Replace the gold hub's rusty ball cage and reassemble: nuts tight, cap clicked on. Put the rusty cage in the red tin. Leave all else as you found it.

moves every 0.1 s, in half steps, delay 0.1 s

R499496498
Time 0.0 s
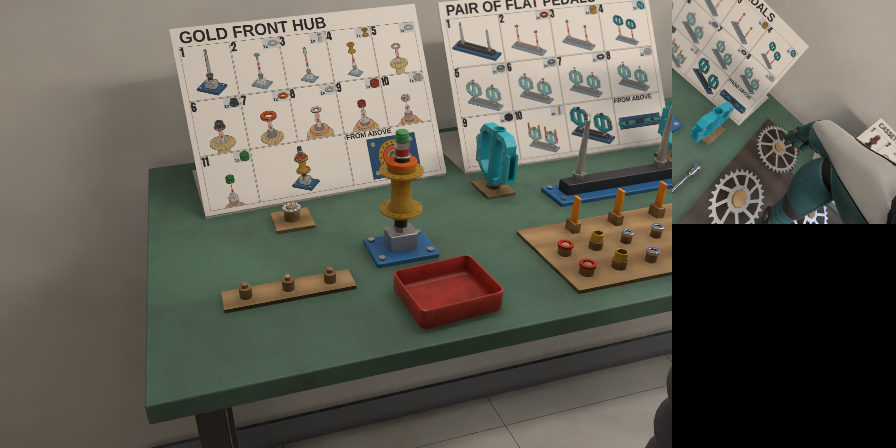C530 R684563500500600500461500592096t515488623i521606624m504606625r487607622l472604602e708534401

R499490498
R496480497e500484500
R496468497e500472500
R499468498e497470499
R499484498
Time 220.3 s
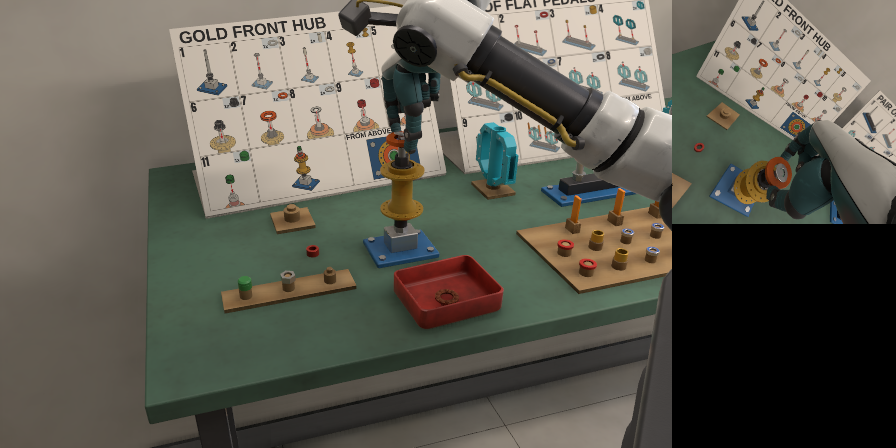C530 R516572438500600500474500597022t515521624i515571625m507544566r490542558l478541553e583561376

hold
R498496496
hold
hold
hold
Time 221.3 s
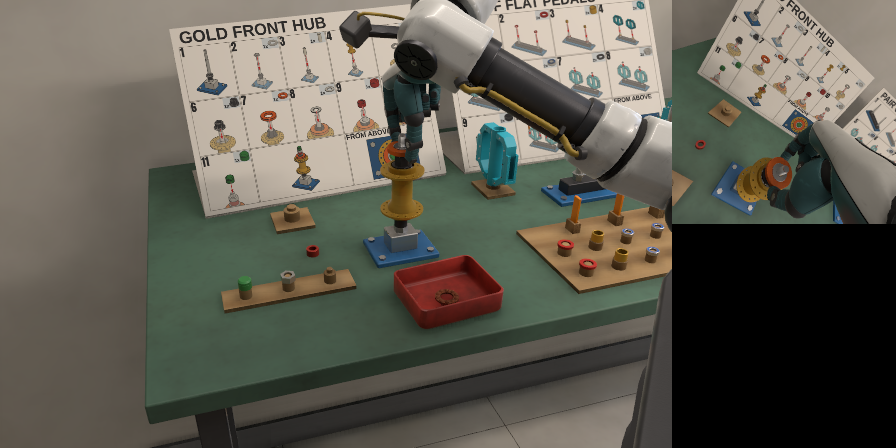C530 R516575437500600500474500597022t514521625i515572625m507544566r490542559l479540554e584562375

hold
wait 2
R498496496
R497498495
R497504495
R498508496
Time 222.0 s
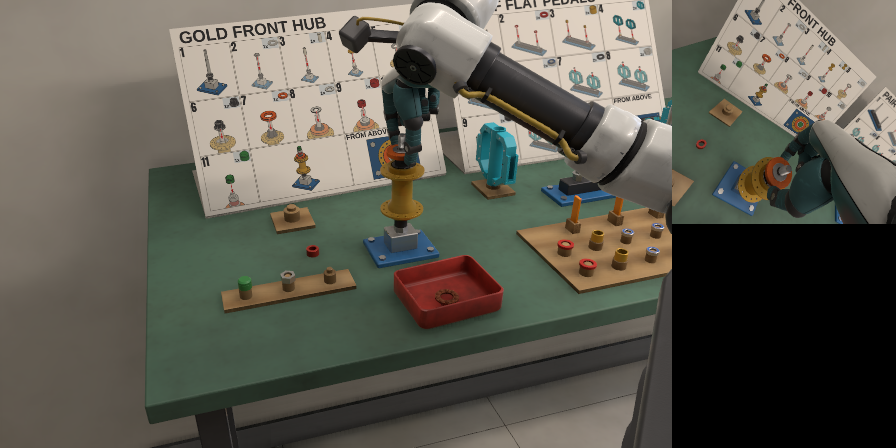C530 R516576437500600500474500597022t514521625i515572625m507544566r490542559l479540554e584563374

R499512498
R502514499
R501510497
Rt501506499
Rt501507498i501494499r499500499l500501499
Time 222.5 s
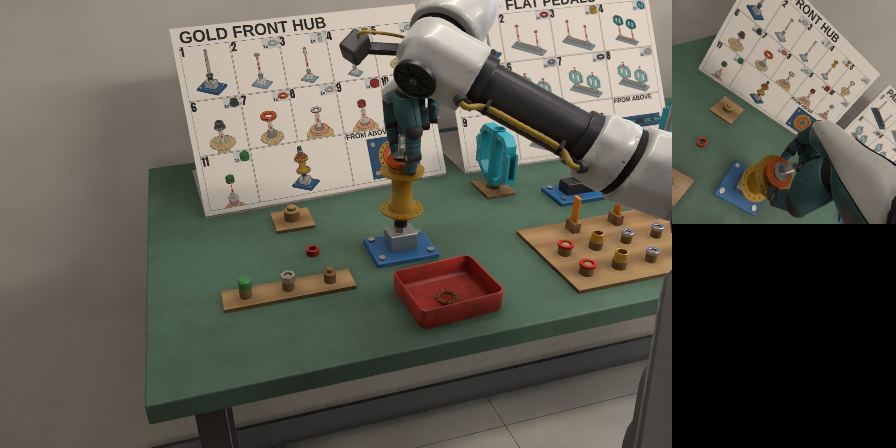C530 R516579437500600500474500597022t514521625i515572625m507544565r490542559l479540554e584564373

Rt501508498i501492499m500500499
Rt501507499i501494499
R498500496499498498500t500502500i500498500m500500501r501500500l500499500
Rt500499501i500501500m500500501r501500501l500499501
Rt500497500i500504500
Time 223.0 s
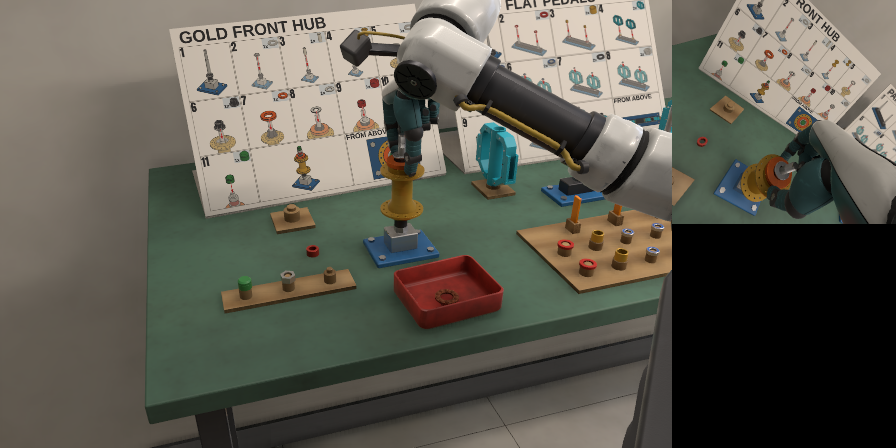C530 R516579437500600500473500596022t514521624i515572625m507545564r490542559l478541553e585564373

R498496496t500495500i500505500
R496480497t500494500i500506500m500500503r500500502l501500502
R496458497t500496500i500504500m500498508l500500503
R499440498t501498500i500502500r499500502
R496436497t501500500r499500502
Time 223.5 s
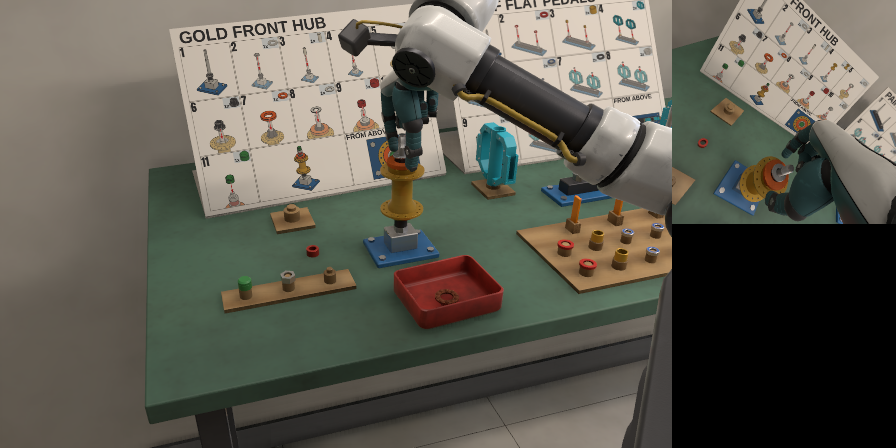C530 R516576437500600500473500596032t514515625i515578625m507544568r491542561l479540556e583563374

R474456498m500500502l500500502
R445480497r500500502
R410498495r500500502
R385504494
R389528494l501499501
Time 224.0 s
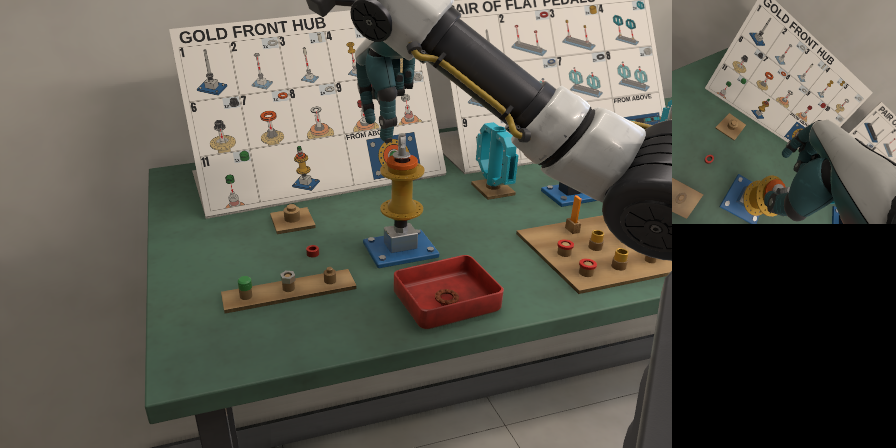C530 R505567437500600499473501596032t515515625i515579625m507543574r490542564l478540558e566561373

R412558496r500499501
R449594497
R479616498r500499501
R496626497
R501616497
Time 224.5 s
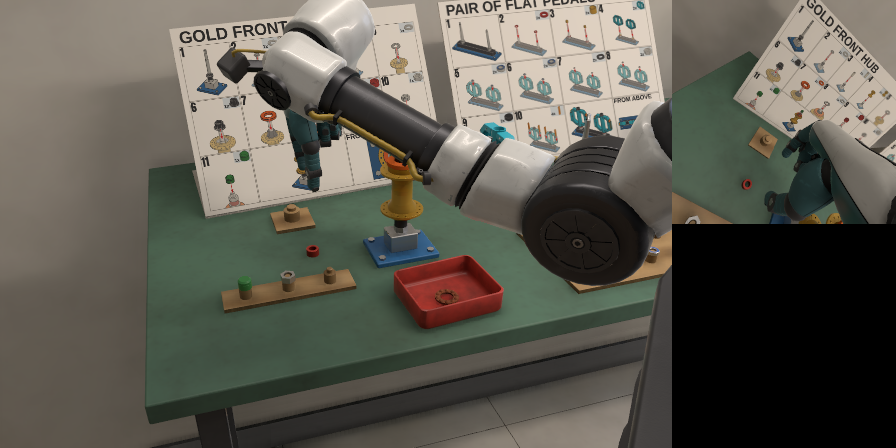C530 R485583437501600499473501596031t515515625i515579625m507543574r490541565l479539559e550560363

R503590496
R501556497
R504524498
R504506498
hold
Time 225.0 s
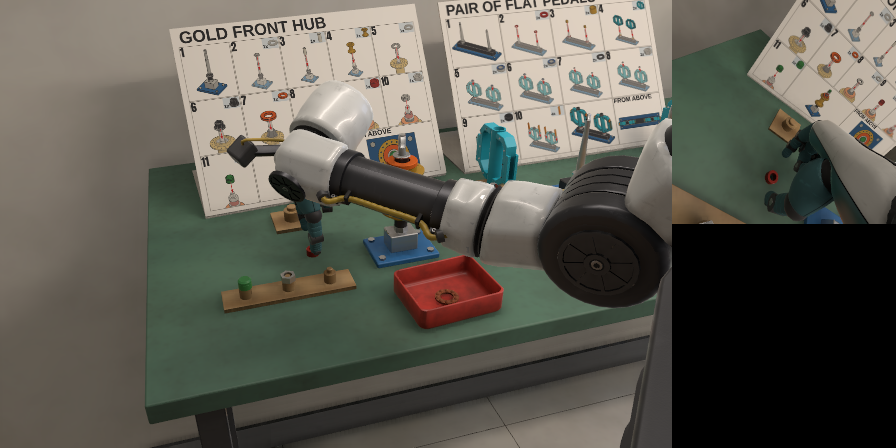C530 R485607436501600499473501596031t515515625i515579625m507543574r490540566l479539559e552563360

hold
hold
R501506497t500505500i500495500
R503516496
R502520495t500505500i500495500
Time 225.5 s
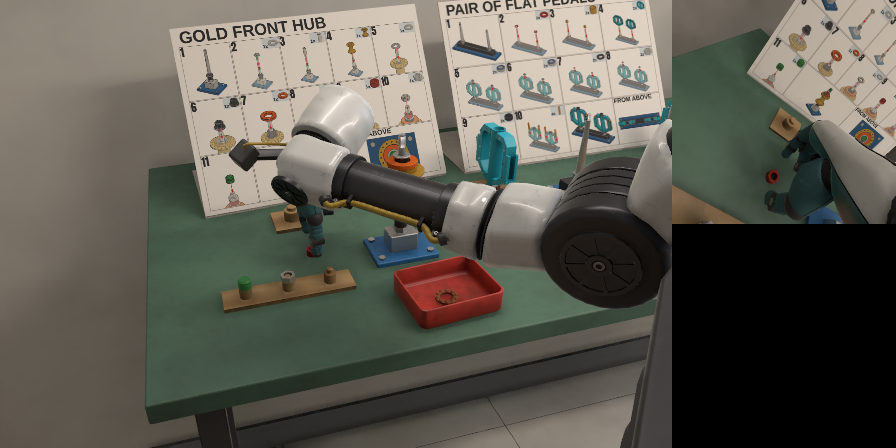C530 R485608437501600500473500596028t515517625i515576625m507543574r490540566l479539559e552563360

R500518496t500505500i500495500
R500510496t500504499i501496499
Rt500502500i500498500
Rt500504499i500496499
Rt501508499i501493499m500500498r500500498l500500498
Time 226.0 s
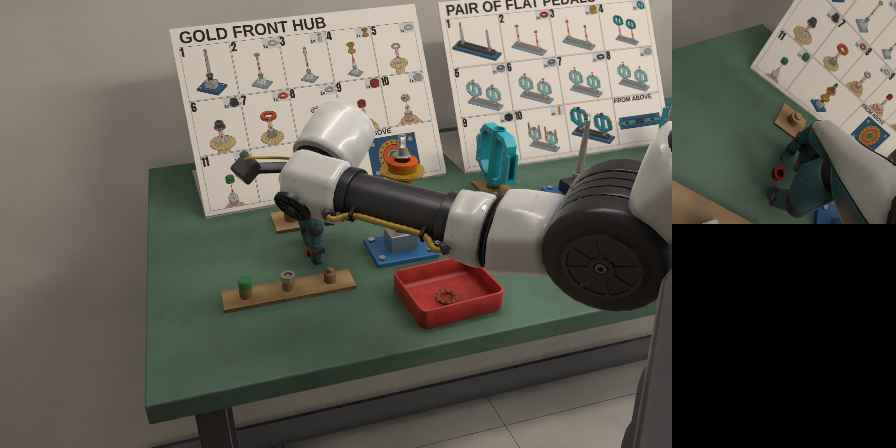C530 R485611436500600500473500596020t515522624i515571625m507543574r490540566l479539559e552563359

Rt501513498i501488498m500500497r500500497l501500497
Rt501513497i501489497m500500497
Rt501511497i501491498m500500497r500500497l501501497
Rt500508498i501493498m500500497r500500497
Rm500500497l500500498
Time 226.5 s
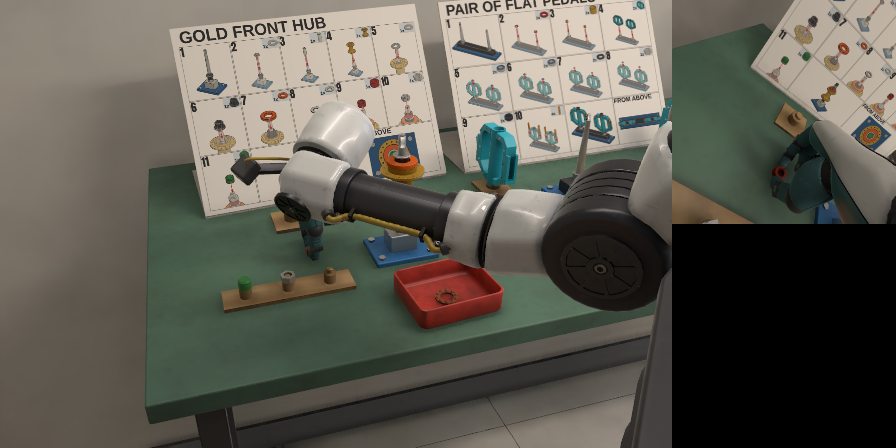C530 R485612436500600500473501596004t516533622i516561623m507543570r490540562l479539556e552563359

Ri501492498m500500497r500500497l500500498
Rt500508498m500500497l500500498
Ri501491498m500500497r500501497l500501498
Rt501509498m500500497l500501498
R501492497i501490498m500501498
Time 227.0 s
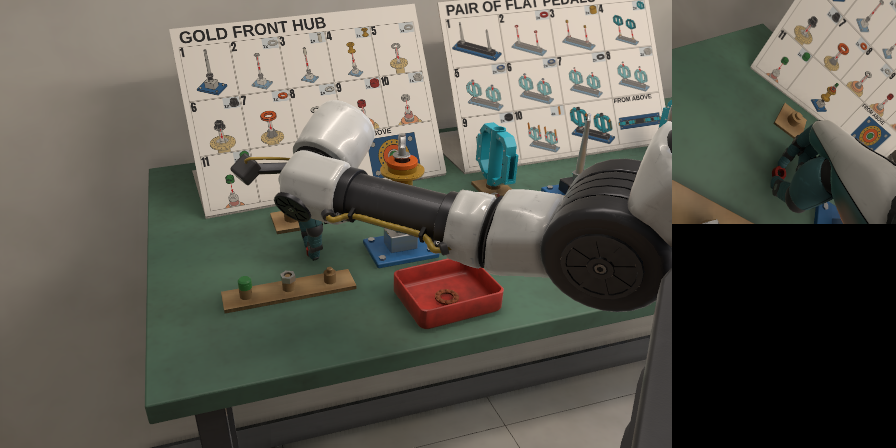C530 R485612436500600500473500596004t515533623i516560624m507543565r490541558l479540553e552563359

R501482497
R502458499t501511497i502489497m500501499r500501499l500501499
R502434499
R501406497
R501386497t501512497i502488496r499502499
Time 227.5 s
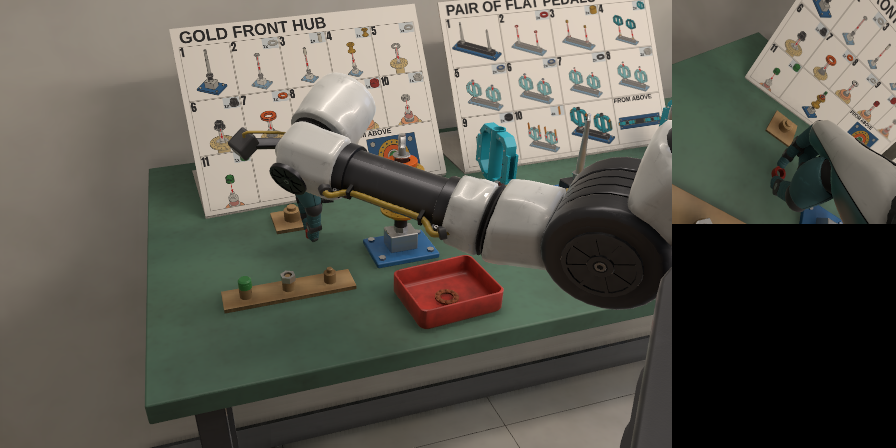C530 R485602436500600500473500596004t516533623i516560625m507545563r490542556l478542551e552563360

R502374499
R506374499500500500500
R522380500
R545396499
R577422501
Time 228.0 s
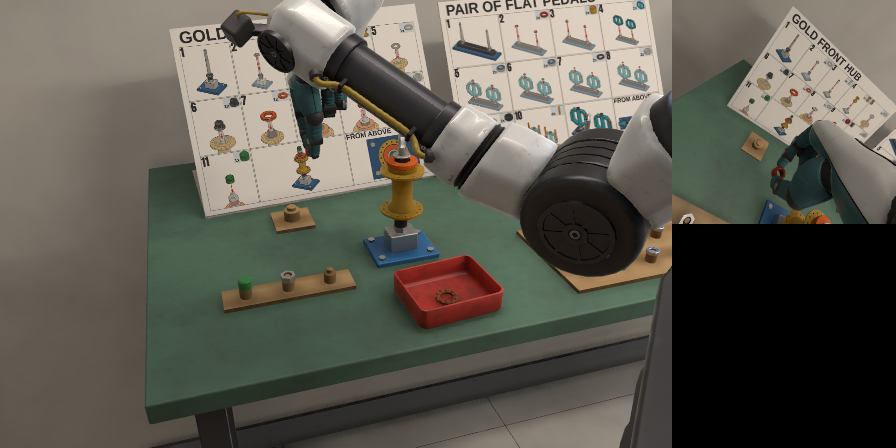C530 R487573436500600500473500596004t515533624i517560625m507545563r490543556l478542551e549559365

R599450501
R608478501
R602496501
R570510500
R535516498
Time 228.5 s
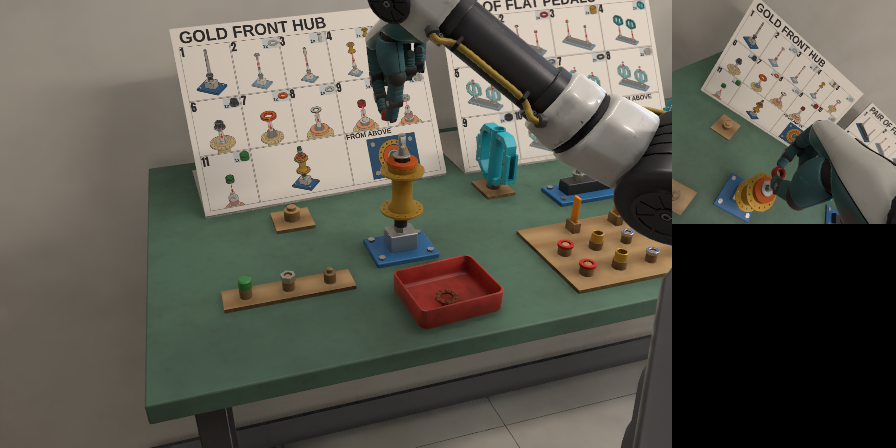C530 R514563437500600501473499596004t515533624i517560625m507545563r490543556l478542551e573560377

R509510495
hold
hold
hold
R502498499
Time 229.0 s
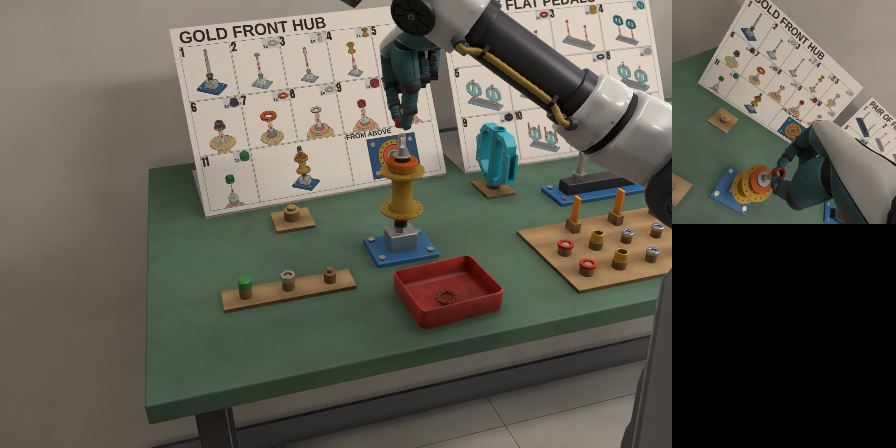C530 R516565437500600500473500596004t515533624i517560625m507545563r490543556l478542551e581560379

hold
R501502497
R498508496
R498512496t502511497i501488496
R499510498
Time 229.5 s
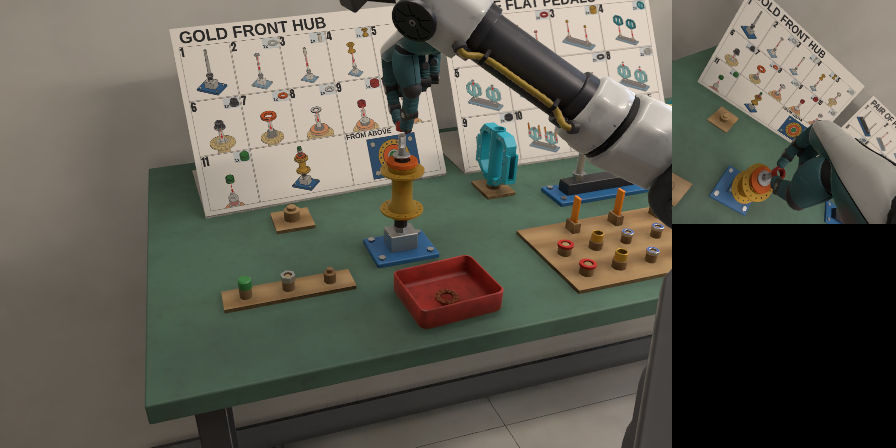C530 R516566437500600500473500596004t515533624i517560625m507545563r490543556l478542551e581560378

R499506498
R501504497
R501502497
hold
hold
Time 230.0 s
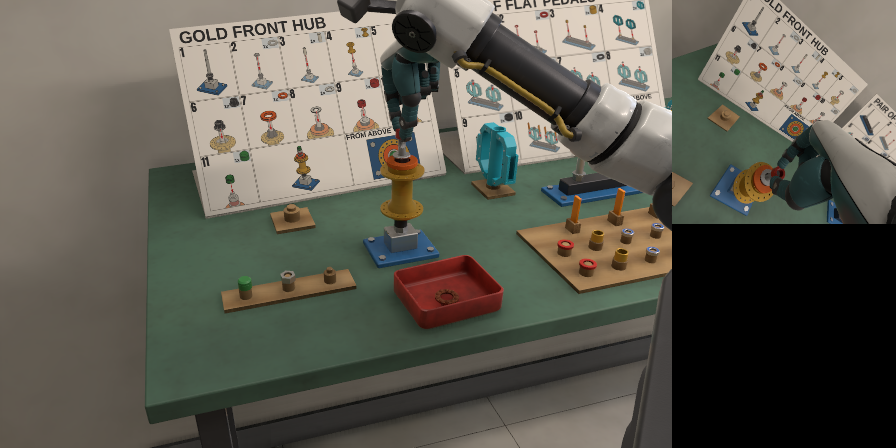C530 R516569437500600500473500596004t516533624i516560625m507545563r490543556l478542551e582561377

hold
R499510498
R501524497
R502524499
R502518499
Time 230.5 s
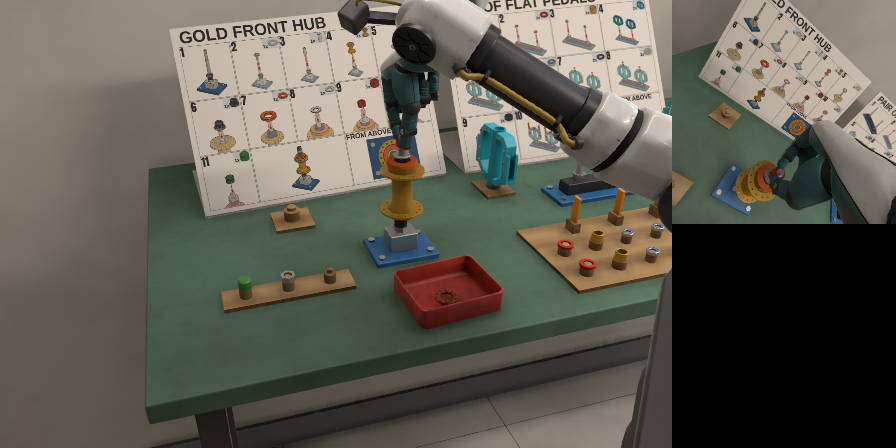C530 R516572437500600500473500596004t516533624i516559625m507545563r490543556l478542551e583561376

R501510497
hold
R499498498
hold
Rt500509497i501492497
Rt500503499i500497499
Rt500499500i500501500
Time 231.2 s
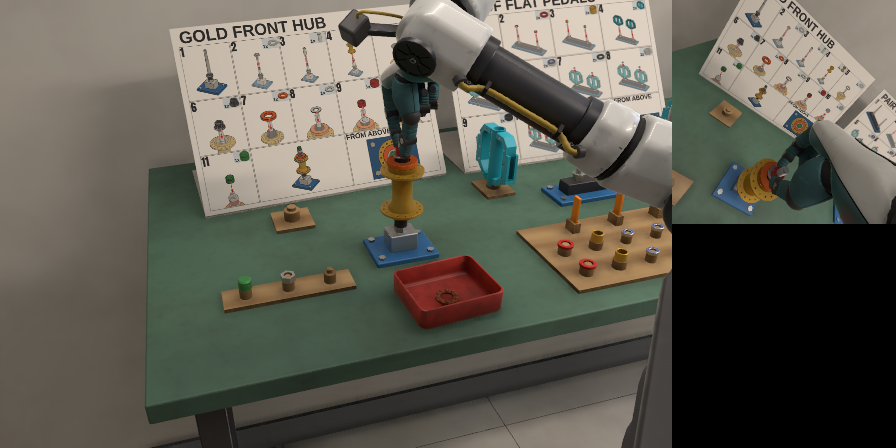C530 R516574437500600500473500596005t517532624i516559624m507545563r490543556l478542551e584562375

Rt500497500i500503500
R501496497t500495500i500505500
R501486497t499492500i500509500m500499505r500498504l500498504
R499472498t499494500m500499504r500499503l500499503
R499462498t499497500m499498507r500498507l501498506
R495460496i499501501m499500506r500499504l501500503
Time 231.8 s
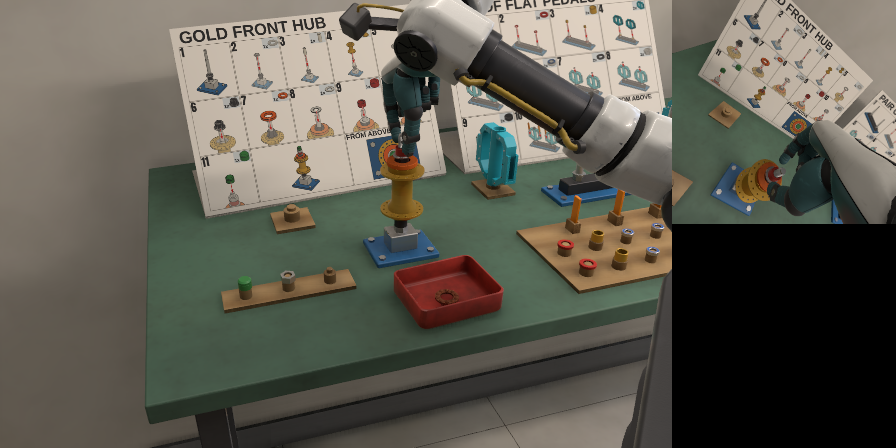C530 R516573437500600500473500596015t516525624i516567625m507544565r490542558l478540553e583561376

R478472484500498500500t499500500i499500501m500500506r500500504l500500503
R458486470500494500500m500501504r500500502l500500502
R429494453502486499500r500500502
R406496440502478499500r500500502
R395498432500472500500r500500502l501500501
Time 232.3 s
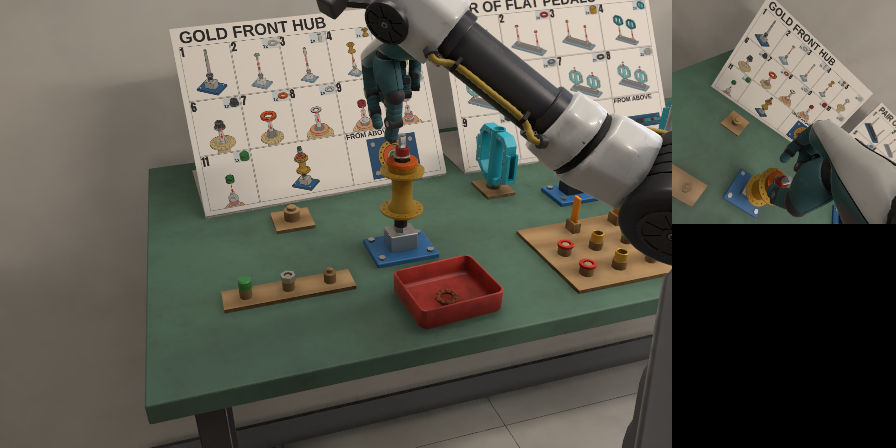C530 R507567432500600500468500595018t515524624i515570626m506543573r490541564l478540558e570563371

R397502431500468500500r500499501
R411522440500466500500r500499501
R424548449500462500500
R451582467501462502500
R475606482501464502500
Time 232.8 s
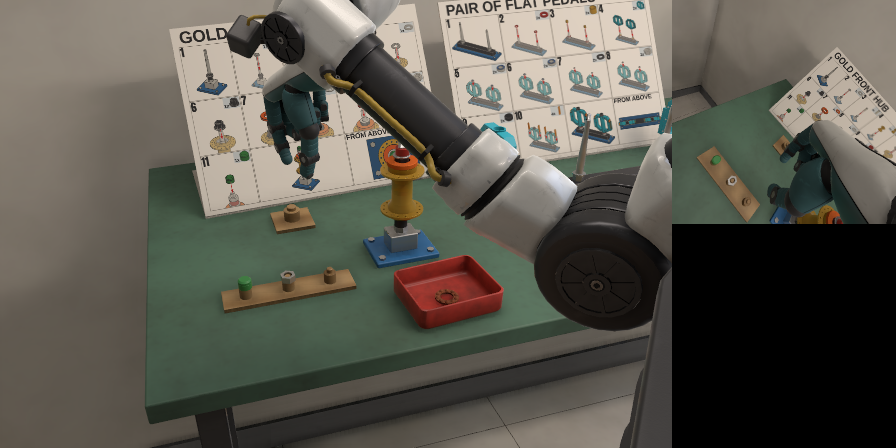C530 R482572416501600500441500581018t515524624i515570626m506543574r490540566l479540559e549564353

R494614492501472502500
R501606497499478503500
R504582498498486501500
R504550498500494500500
R503522496501498502500
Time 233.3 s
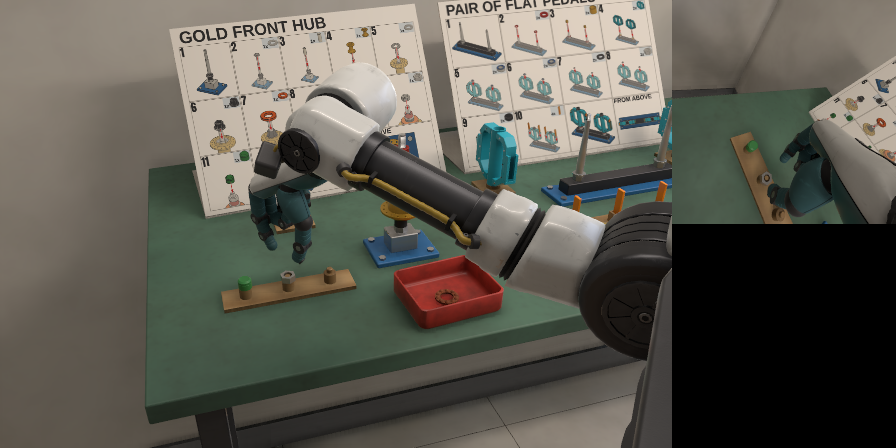C530 R478599414501600500423501564018t515524624i515570626m506543574r490540566l479540559e557568350

hold
hold
hold
R502498499
hold
R501506497
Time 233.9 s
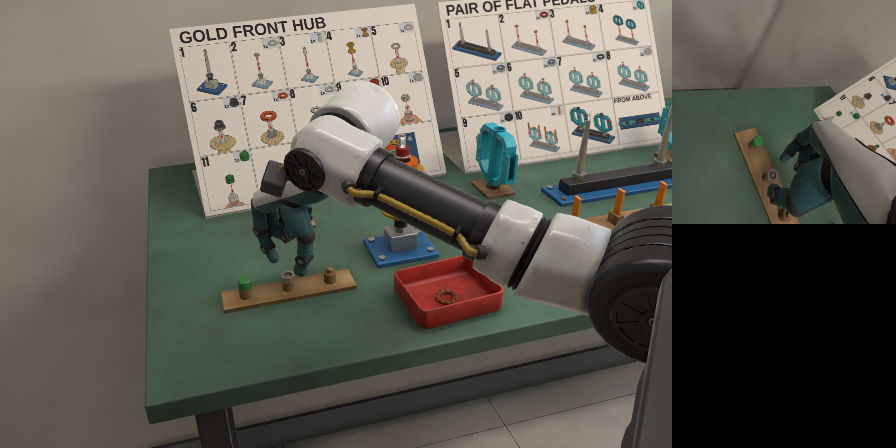C530 R478603414500600500423500563018t515524624i515570626m506543574r490540566l479540559e559569350

R501516497500502500500
R501520497500504500500
R501518497500504500500
R501510497
hold
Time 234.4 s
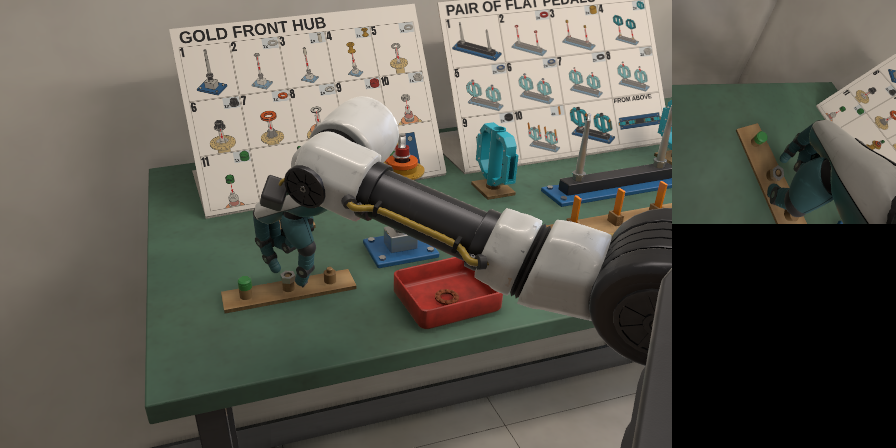C530 R478607414500600500424500565018t515524624i515570626m506543574r490540566l479540559e559569349

hold
Rt500506500i500493500
Rt500502500i500496500
Rt500506499i501493498m500500499r500500499
Rt500504500i501493500m500500501r501500500
Ri500496500r501500500
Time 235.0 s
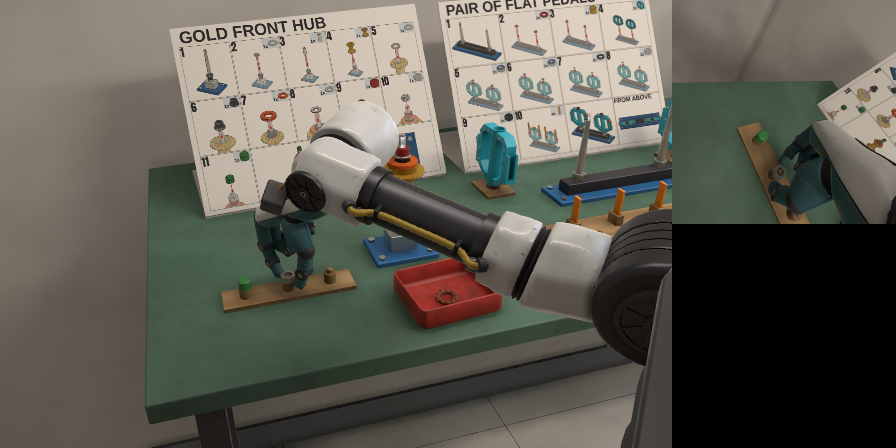C530 R479608414500600500424500565013t515527624i515565626m506543574r490540566l479540559e559569349

Ri500497501m500500501r500500501
Rt500503500i499500500
R501496497t500504500
R501488497t500502500i501496499
R501476497t500505498i501490497m500500498r500500498l500500499
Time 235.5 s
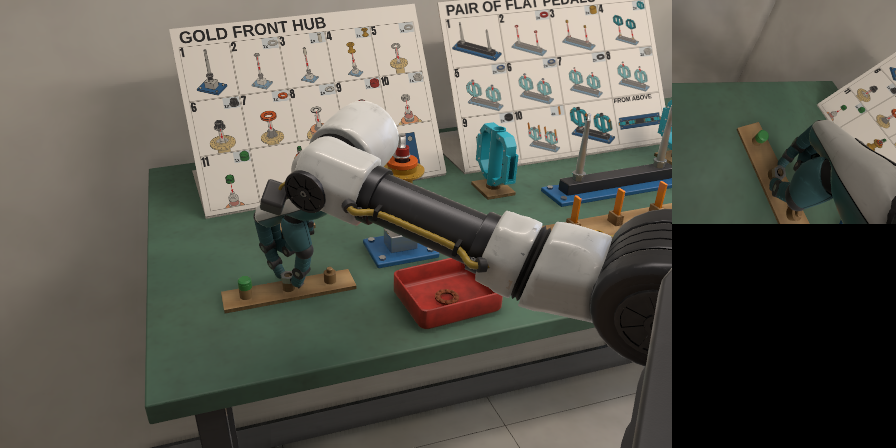C530 R478608414500600500424500565006t515531624i515561626m506543574r490540566l479540559e559569349

R499454498502492499500t501510496i503485495m500500497r500500497l500500497
R501432497502480499500t501512496m500500497
R501404497500464500500t501513496i502488496m500500497r500500497
R502384499498450501500m500500497r500500497l501501498
R505378502500438500500m500500497l501501498
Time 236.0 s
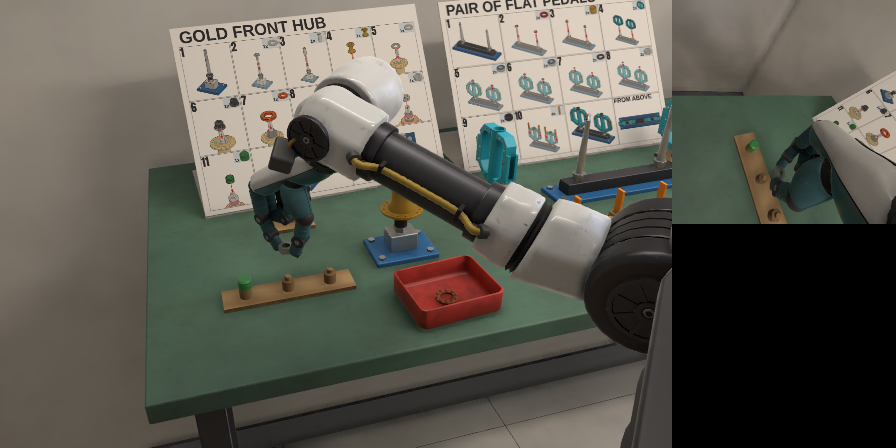C530 R479593414500600501415500553005t515531624i517558625m506544571r490540563l479540556e559568354

R513384507500430500500m500500497r500500497l501501498
R525404514499426498500m500500497l500500498
R541424522497426499500m500500497r500501497l500500498
R558444533497426499500
R574464543498428501500t502512497m500500497r500501498l500501498
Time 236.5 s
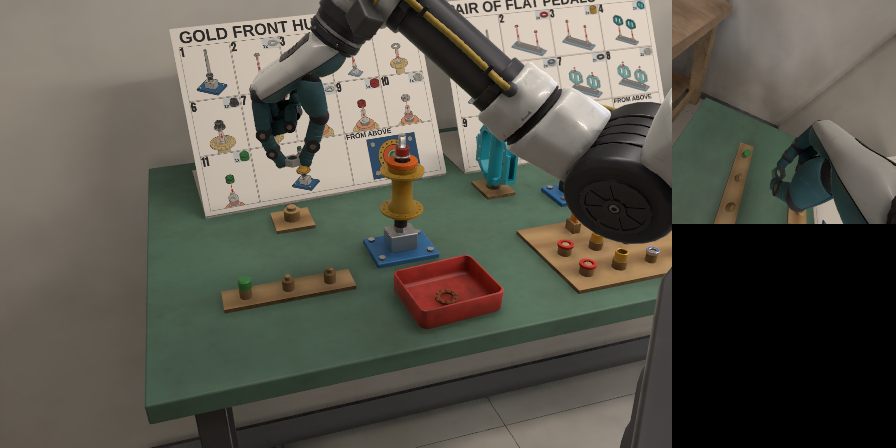C530 R484567417500600501400500493005t515532624i516558625m507544566r490540559l479541553e563556379

R591480554498430501500
R602490562498432501500m500501498r500501498
R600498559498442501500
R590502553498452501500
R561510536499468498500r499502499
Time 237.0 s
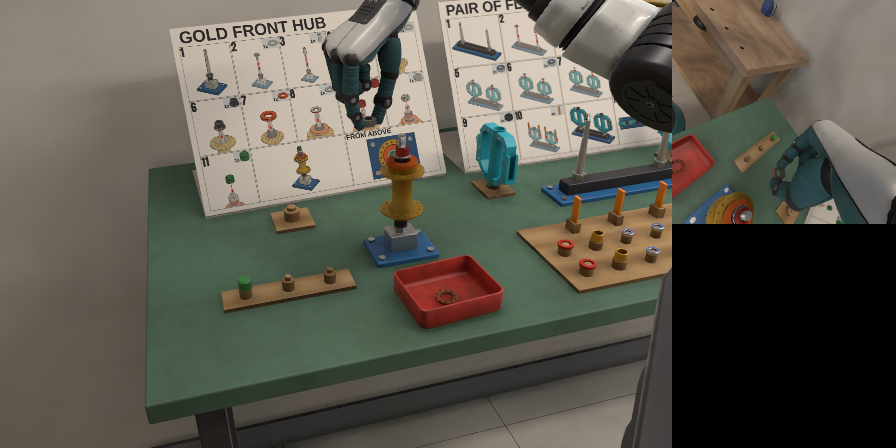C530 R507563432499600501423500436005t516532624i516558625m507545563r490542556l478542551e578539398

R534516518499482498500
R511510503499492498500
R504502498
hold
hold
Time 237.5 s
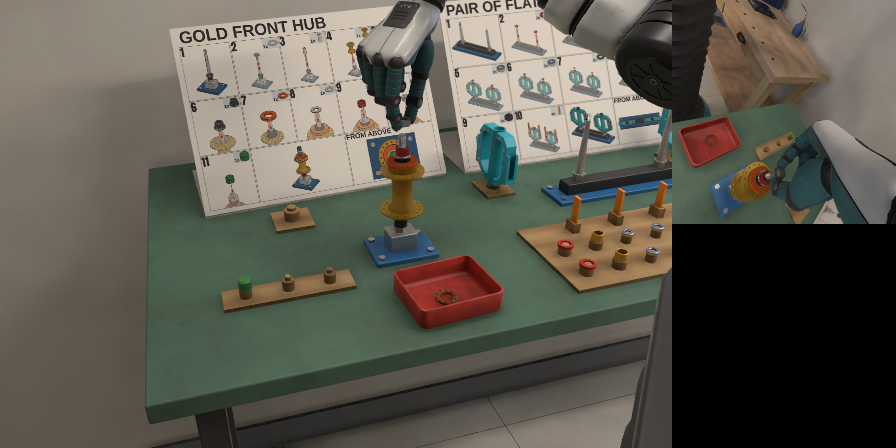C530 R516566437500600500435499424005t516532624i516558625m507545563r490543556l478542551e579536400

hold
hold
R498504496
R497512495
R497512495
R498508496
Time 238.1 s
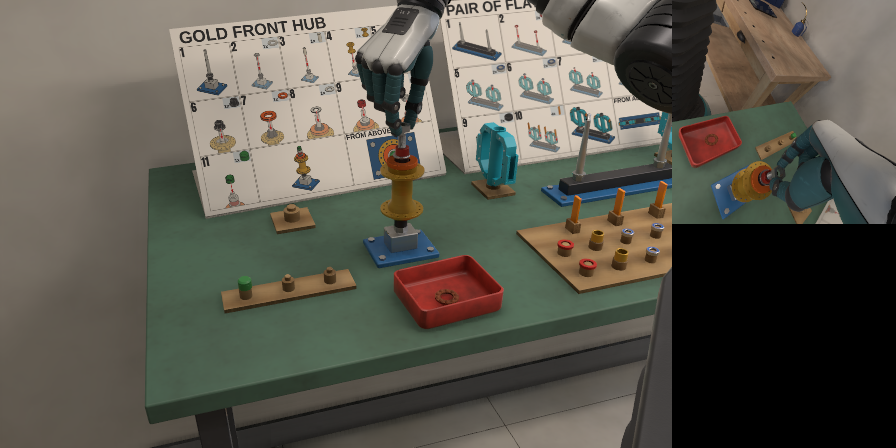C530 R516568437500600499435500424005t516532624i516558625m507545563r490543556l478542551e579537400

R500504496
R500502496
R501500497
hold
hold
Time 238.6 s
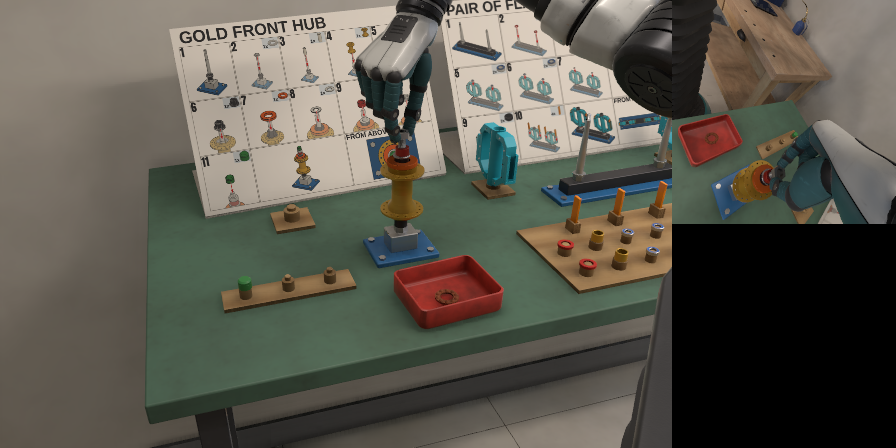C530 R515570437500600500435500424005t516532624i516558625m507545563r490543556l478542551e578538399

R501498497501496502500t501515495i502486495
R501502497501492502500t502516495i503484494
R501506497502488499500
R501508497502486499500
R501506497500488500500
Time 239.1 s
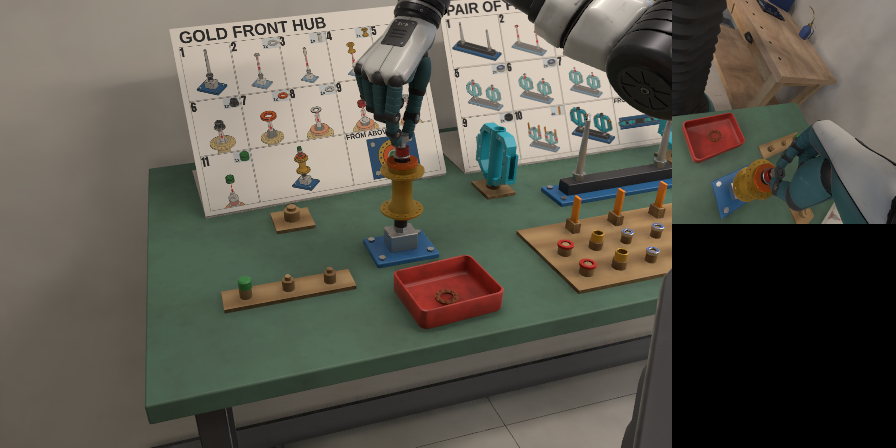C530 R515571437500600500440500420005t516532624i517559625m507545563r490543556l478542551e577538399

R501504497500498500500
R502500499500538500500
R503498501502580499500
R503498501502598499500
R503498501500600500500
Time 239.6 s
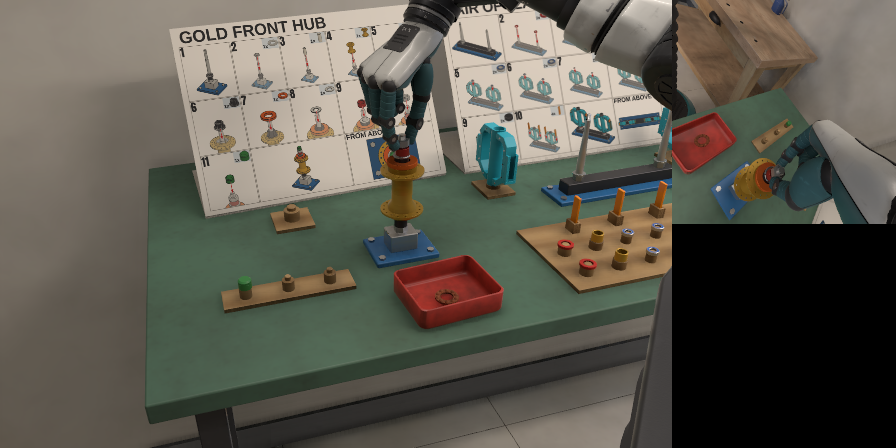C530 R515573437500600500422501437005t516532624i517559625m507545563r490543556l478542551e585539398

R503498501499592503500
R500498500501586502500
R499498498501582502500
R499498498501582502500
R500498500500584500500
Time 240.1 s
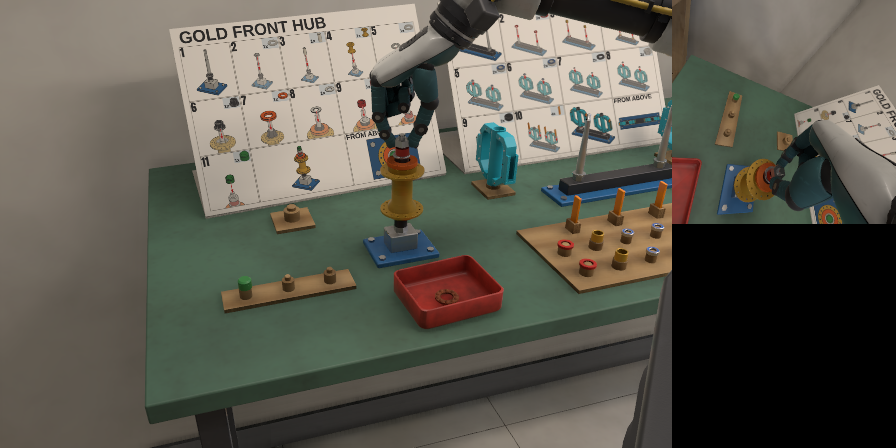C530 R516573438500600500401500515005t516532624i517559625m507545563r490543556l478542551e608535397

R500498500500590500500
R500498500502600499500
R500498500502604499500
R500498500501606497500
R502498499501606497500
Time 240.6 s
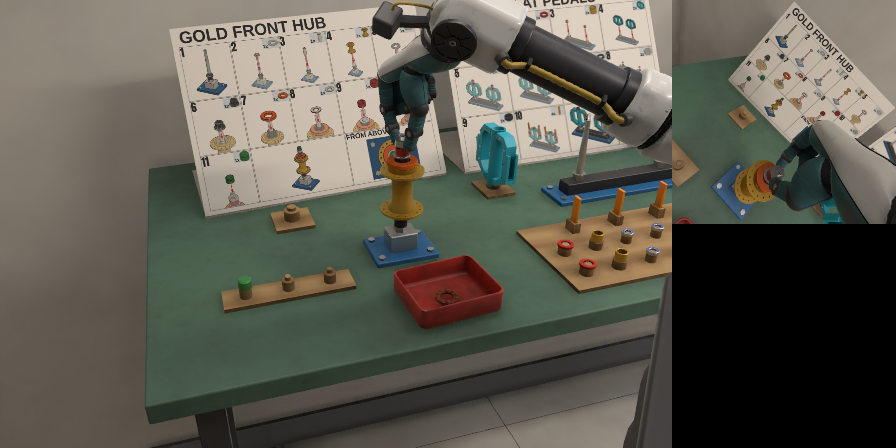C530 R516573438499600500457500590005t516531624i517558625m507545563r490543556l478542551e595556382

R501498497501606497500
R501498497501604497500
R501498497499604498500
R501496497499576498500
R500496500501532497500t504518495i501486495
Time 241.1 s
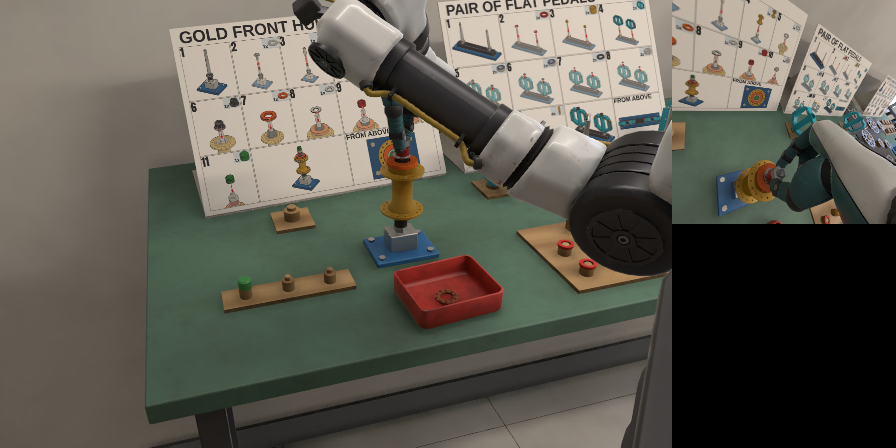C530 R517573437499600500549501587005t515531624i517557625m507545563r490543556l478542551e561562369

hold
hold
R498498496t504516495i502488496
R497498495499492498500t501507498i501494498
R498498496497452499500t499499500i500500499
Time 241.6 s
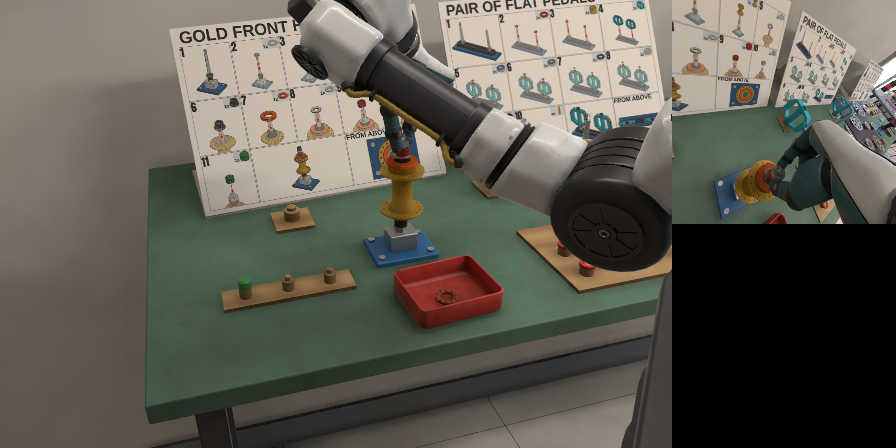C530 R516572437500600500555500584005t516531624i516558626m507545563r490543556l478542551e557560369

R499498498498410501500t499496500i500501499
R501498497501390502500t499495500i500503500
R501496497501388502500t500493500i500508500m500500502r500499502l500499502
R499496498500390500500i499509500m500500504r500498506l501497503
R498496496500392500500t500499500i499506500m500499504r500499504l501498505
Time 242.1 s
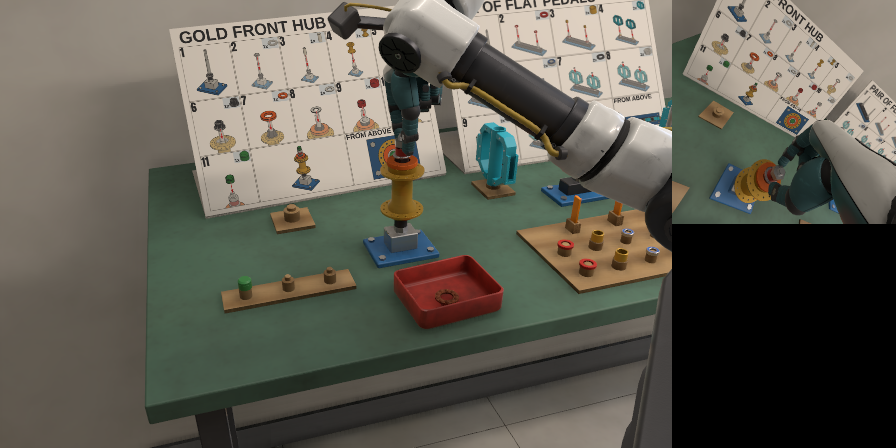C530 R516573438501600500473500596015t515525624i516564625m507545564r490543557l478541552e579563374

R497496495499394503500t500502500m500499507r500497504l500499503
R497496495499396503500i500499500m500500504r500498504l500500502
R498494496498404501500m500501504l500500502
R497494499498414501500i500499500m500500502
R498496501496420502500m499500502r500500502l501500502
